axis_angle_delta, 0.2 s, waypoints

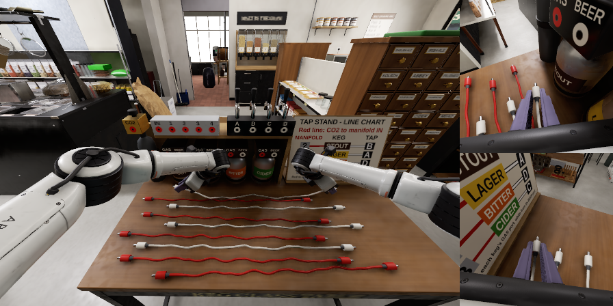R 588 -411 53, 17 -68 -71, -97 -23 -2, 17. L 601 208 50, 22 67 -71, 96 -29 2, 17. Base. Head 0 35. Camera 159 0 533, 82 0 -57, 0 -100 0

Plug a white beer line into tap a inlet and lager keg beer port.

right position: -0.5 2.4 4.6; rotation: 0.19 -0.28 0.94 8.3; gripper: 0.0
left position: -1.2 -1.9 4.3; rotation: -0.16 -0.21 -0.96 7.5; gripper: 0.0
base: 0.0 0.0 0.0
